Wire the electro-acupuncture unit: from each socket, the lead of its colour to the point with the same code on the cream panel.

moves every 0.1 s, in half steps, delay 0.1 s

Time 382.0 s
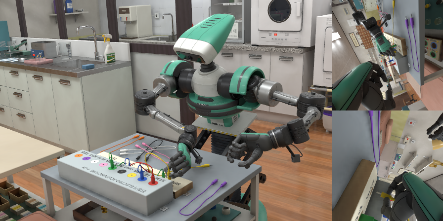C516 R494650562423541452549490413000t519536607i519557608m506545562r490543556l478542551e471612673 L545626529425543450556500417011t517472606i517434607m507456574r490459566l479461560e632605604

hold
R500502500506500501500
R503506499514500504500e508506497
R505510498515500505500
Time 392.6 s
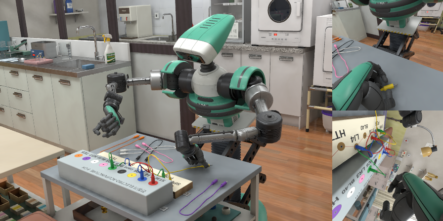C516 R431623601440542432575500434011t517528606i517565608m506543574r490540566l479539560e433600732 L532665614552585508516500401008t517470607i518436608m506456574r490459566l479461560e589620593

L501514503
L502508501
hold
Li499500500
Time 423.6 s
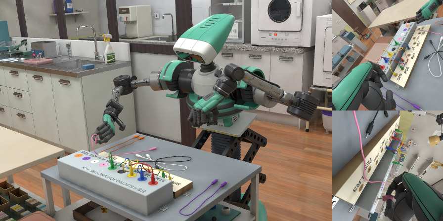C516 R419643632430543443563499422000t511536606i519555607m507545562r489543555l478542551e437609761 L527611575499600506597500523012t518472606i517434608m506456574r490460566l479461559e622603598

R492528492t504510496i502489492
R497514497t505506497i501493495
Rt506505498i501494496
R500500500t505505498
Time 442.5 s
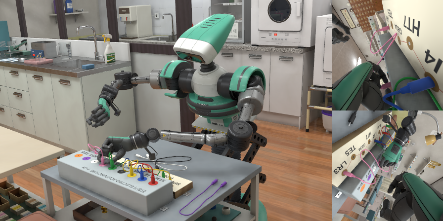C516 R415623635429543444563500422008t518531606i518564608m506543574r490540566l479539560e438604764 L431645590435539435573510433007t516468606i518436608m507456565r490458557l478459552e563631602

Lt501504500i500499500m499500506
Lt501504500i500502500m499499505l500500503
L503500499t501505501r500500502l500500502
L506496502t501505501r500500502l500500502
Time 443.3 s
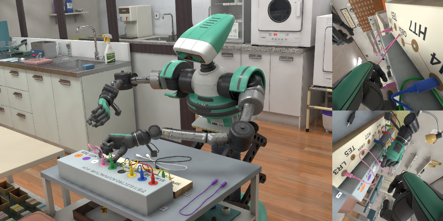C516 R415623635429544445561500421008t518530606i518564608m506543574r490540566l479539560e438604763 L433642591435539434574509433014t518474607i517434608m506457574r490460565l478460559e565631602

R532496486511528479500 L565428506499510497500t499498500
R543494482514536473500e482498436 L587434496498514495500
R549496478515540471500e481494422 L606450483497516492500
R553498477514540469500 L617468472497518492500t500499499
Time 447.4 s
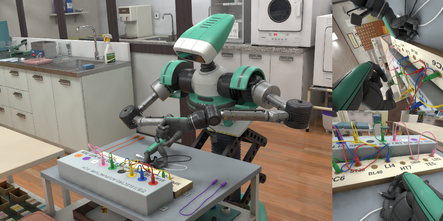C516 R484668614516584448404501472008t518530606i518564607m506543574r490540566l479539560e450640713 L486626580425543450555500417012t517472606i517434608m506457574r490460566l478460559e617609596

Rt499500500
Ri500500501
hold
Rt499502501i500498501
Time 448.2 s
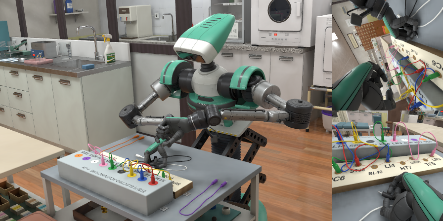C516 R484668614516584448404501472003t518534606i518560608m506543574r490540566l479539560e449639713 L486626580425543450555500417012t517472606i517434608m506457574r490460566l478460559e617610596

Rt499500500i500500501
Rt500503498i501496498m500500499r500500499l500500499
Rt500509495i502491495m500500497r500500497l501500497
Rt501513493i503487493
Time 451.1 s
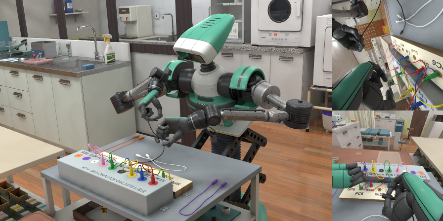C516 R484615622532584456418501442000t516535606i519556607m507545562r490543556l478542551e440619712 L486626580425543450555500417012t517472606i517434608m506457574r490460566l478460559e617609596

R508378523500460500500t501506497i501494497
R508378521501462498500i501494497
R509376519500464500500
R510376517500464500500e506424476
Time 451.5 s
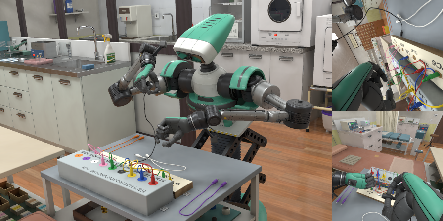C516 R486588628543584468439500421000t516535606i519556607m507545562r490543556l478542551e439607708 L486626580425543450555500417012t517472606i517434608m506457574r490460566l478460559e617610596

R512376518500464500500e507410488
R511376520500464500500e515412485
R511378520498464499500e519410491
R512386523498468499500e524410495
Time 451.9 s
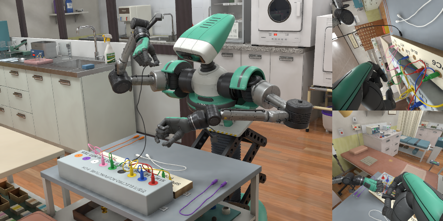C516 R488562632549585480462500407000t516535606i519556607m507545562r490543556l478542551e441589704 L486626580425543450555500417012t517472606i517434608m506457574r490460566l478460559e617609596

R510392526498472499500e526412505 Le500498500
R513406536500478500500t500507497i501493496e526422509
R511422544500484500500t501509496i502491495e520438520 L501500503
R511436550498490499500t501510495i502490494e512452527
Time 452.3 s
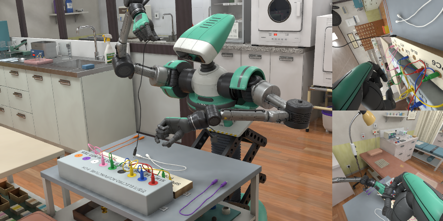C516 R490539638552585491483500401000t515535606i519556607m507545562r490543556l478542551e446571704 L486626580425543450555500417012t517472606i517434608m506457574r490460566l478460559e617609596

R512452558498494499500t501511494i502489493e505462535
R513470565501496498500t501510495i502490494e495478541
R514482567t501505497i500495497m500501500e491488542
R515500572500498500500t503506497i497497498e482498551
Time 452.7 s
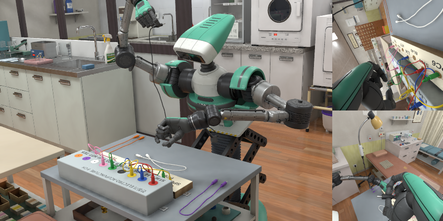C516 R493528651553584494489500401000t514536606i523555607m507545562r490543556l478542551e448562712 L486626580425543450555500417012t517472606i517434608m506457574r490460566l478460559e617609596

R515516572t503505498i499496498e476510555
R512530562t502507497i500493496e473524547
R508544547t502508496i502491495e473534536
R500562526502496505500t502510495i502490494
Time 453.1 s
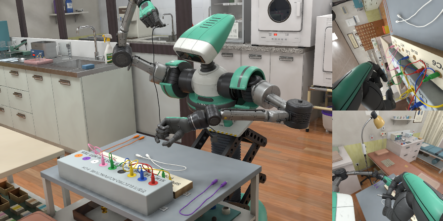C516 R496531665553585494489499401001t515535606i519556607m507546562r490543556l478542551e443564722 L486626580425543450555500417012t517472606i517434608m506457574r490460566l478460559e617609596

R491578507502494512500t502511494i502489493
R483588488500492520500t502513493
R475594476500492526500i501488493
R466594463498490534500t503511495i498492496
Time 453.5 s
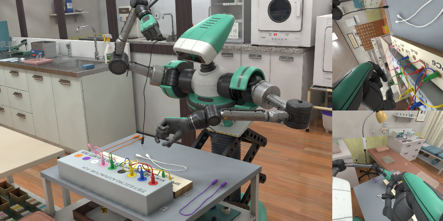C516 R494550667544590496494499400000t513536605i524555606m507546562r490543556l478542551e437577728 L486626580425543450555500417012t517472606i517434608m506457574r490460566l478460559e617609596

R458594456498486540500t504511494e491532507
R452594451497484547500t505512494i499490494e491532505
R448592449495484548500
R446592448494484550500i500489493
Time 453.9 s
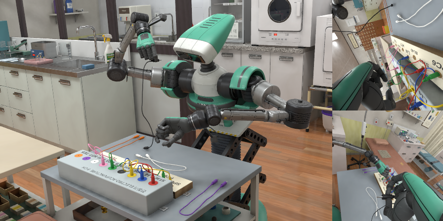C516 R485568659520598497503496400000t513536606i521555607m507546562r490543556l478542551e435583729 L486626580425543450555500417012t517472606i517434608m506457574r490460566l478460559e617609596

R446592448493484551500
R444592448491484551500
R444590448489486550500
R445590446487486549500
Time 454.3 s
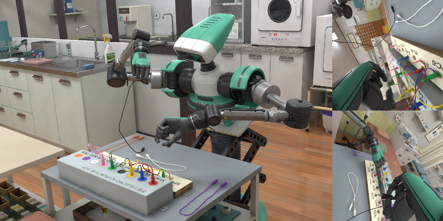C516 R472589647484598492517495402000t515536606i519556607m507546562r490543556l478542551e433591729 L486626580425543450555500417012t517472606i517434608m506457574r490460566l478460559e617609596

R443590445486486548500
R440590443484486547500
R438590442482486547500i503488492
R440592443480486546500
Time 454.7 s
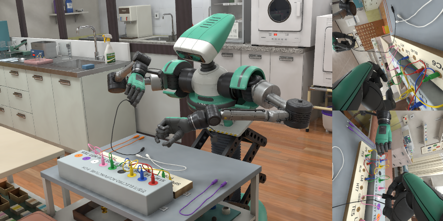C516 R458608635452585480530494405000t515536606i519556607m507546562r490543556l478542551e433601733 L486626580425543450555500417012t517472606i517434608m506457574r490460566l478460559e617609596

R441594444478486545500
R444598448476486544500
R447600451475488542500
R457596459479490534500
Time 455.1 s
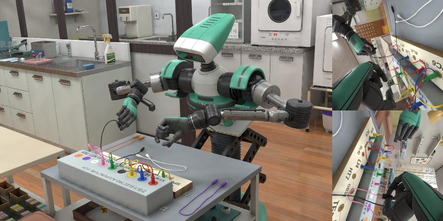C516 R445627622430561463542492409000t515536606i519556607m507546562r490543556l478542551e434612737 L486626580425543450555500417012t517472606i517434608m506457574r490460566l478460559e617609596

R467586466484492528500
R478568475488494517500
R487550486494496508500e505524498
R492530492t502511494i502489493e501510498
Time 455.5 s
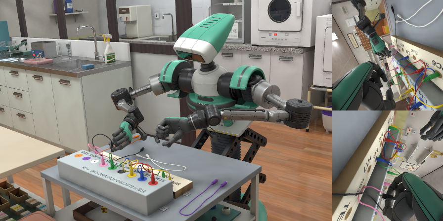C516 R437646614423541452549490413000t515536606i519556607m507546562r490543556l478542551e437624738 L486626580425543450555500417012t517472606i517434608m506457574r490460566l478460559e617609596

R495514496t502507497i502493496
R498502499498500499500t501505498i500495497
Rt502505498i497496498
Ri499495497
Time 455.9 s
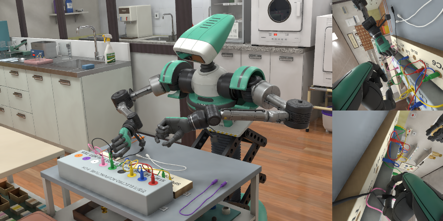C516 R436649613422540451549490414000t514535606i521556607m507546562r490543556l478542551e437625738 L486626580425543450555500417012t517472606i517434608m506457574r490460566l478460559e617609596

hold
hold
R503506497500500496500
R505512493499500493500
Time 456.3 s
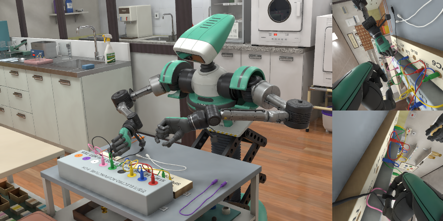C516 R436649613423540451549490414001t515535606i519556607m507546562r490543556l478542551e437625738 L486626580425543450555500417012t517472606i517434608m506457574r490460566l478460559e617609596

R508516492498500490500
R505516493497500492500
R501512498t503507497
R496508505
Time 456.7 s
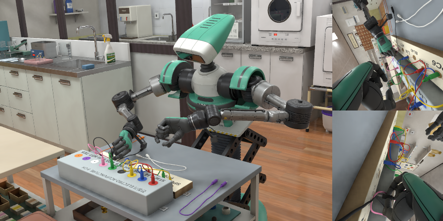C516 R437652612425544451549486414001t515535606i519556607m507546562r490543556l478542551e438627737 L486626580425543450555500417012t517472606i517434608m506457574r490460566l478460559e617609596

R491502511
R487500514
R487500516501500498500
R487500516
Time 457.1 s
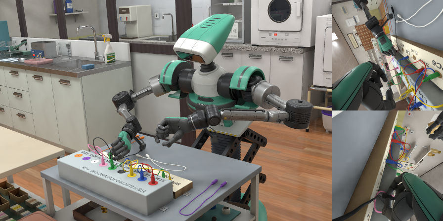C516 R436653613425544450549485414001t516535606i519556607m507546562r490543556l478542551e438627740 L486626580425543450555500417012t517472606i517434608m506457574r490460566l478460559e617609596

R491500511
R497498503
R505498493
R513496486
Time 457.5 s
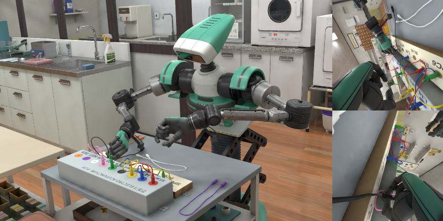C516 R434653616425545451548485414001t516535606i519556607m507546562r490543556l478542551e438626742 L486626580425543450555500417012t517472606i517434608m506457574r490460566l478460559e617609596

R514494487
R511494490
R507496494
hold
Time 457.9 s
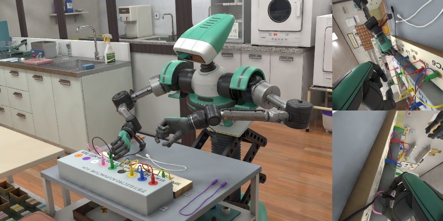C516 R436653613425545451549485414001t516535606i519556607m507546562r490543556l478542551e438627739 L486626580425543450555500417012t517472606i517434608m506457574r490460566l478460559e617609596

hold
R499498502501500507500
R499500502503500512500
R501506503504500511500
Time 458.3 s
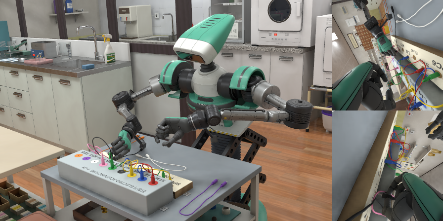C516 R436652613425543451549487414001t516535606i519556607m507546562r490543556l478542551e438627739 L486626580425543450555500417012t517472606i517434608m506457574r490460566l478460559e617609596

R501510503
R500510500501500503500
R500506500
hold
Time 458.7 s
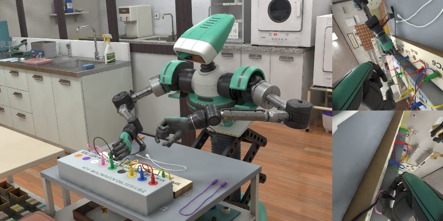C516 R436654613422540452549491413001t516535606i519556607m507546562r490543556l478542551e438628738 L486626580425543450555500417012t517472606i517434608m506457574r490460566l478460559e617609596

hold
R500502500
hold
R500502500t503509496i502491496m500499501
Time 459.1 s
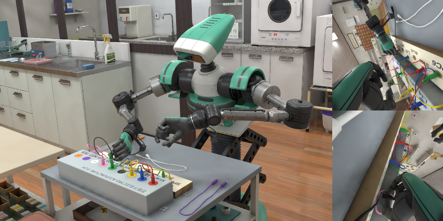C516 R436654613422540452549491413001t516535606i519556607m507546562r490543556l478542551e438628738 L486626580425543450555500417012t517472606i517434608m506457574r490460566l478460559e617609596

R500506500t503514492i503487492r500500501
R500512500t504518489i504483489
R497518501t504520488i504482488
R499520502t505522486i505480486r500500499
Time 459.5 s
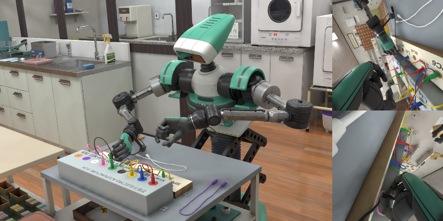C516 R436655613422540452549491413000t516536606i519556607m507545563r490543556l478542551e439629738 L486626580425543450555500417012t517472606i517434608m506457574r490460566l478460559e617609596

R498524504t505522486
R498528506
R498524504
R497526503
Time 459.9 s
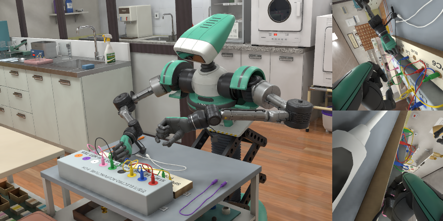C516 R436657613422539451550490414000t515537605i519557607m507545563r490543556l478542551e439630739 L486626581425543450555500417012t517472606i517434608m506457574r490460566l478460559e617609596

R497524503
R497520503
R497510501
R499502502e496490498
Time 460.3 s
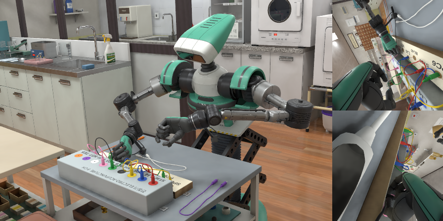C516 R436658613422539451550490414000t514537605i519557608m507545563r490543556l478542551e439630739 L486626581425543450555500417012t517472606i517434608m506457574r490460566l478460559e617609596

R499502502
R499502502
hold
hold
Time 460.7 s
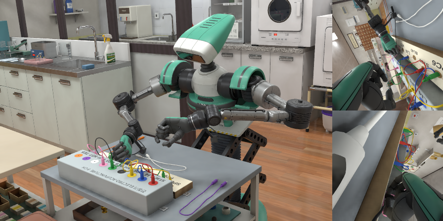C516 R436657613422540451549491414000t515537605i519557608m507545563r490543556l478542551e439629738 L486626580425543450555500417012t517472606i517434608m506457574r490460566l478460559e617609596

Rt505519488i504481487r500500501l500500501
Rt504509496i502492494m500499504r500500503l501499503
Rt503497501i500504499m500501507r500498508l501498507
Rt502492501i498509500m500499510r500499506l500498505
Rt502490501i498509500r500499503l500499503
R498500499i499508501m500500502r500500502l500500502
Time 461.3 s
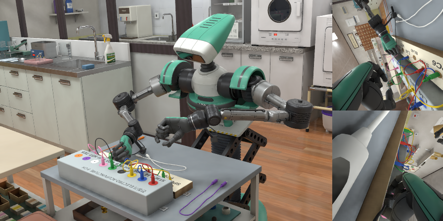C516 R436658614422540452549491413008t517531606i518564607m507543573r490541563l478539557e439629739 L486626580425543450555500417012t517472606i517434608m506457574r490460566l478460559e617609596

Ri499505500m500500501r500500502
Rt500497500
Rt500502499i500498499r500499502l501500501
R502498501t500509497i501491497m500500498r500499499l501500499
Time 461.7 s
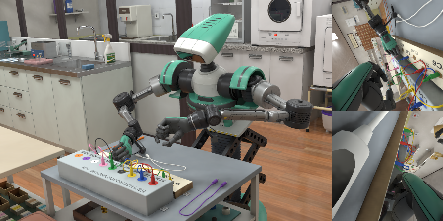C516 R436658613422540452549491413014t517527606i517568607m507543574r490541565l478539558e439629738 L486626580425543450555500417012t517472606i517434608m506457574r490460566l478460559e617609596

R504496502t502516494i503485494m500500497r500500497l501500497
R508490506t502515494i503486494m500500497
R512476512501500498500t500493503i499506504m500500502r500500502l500500502
R517456521502502496500t499491503i498507503r500499503l500499503
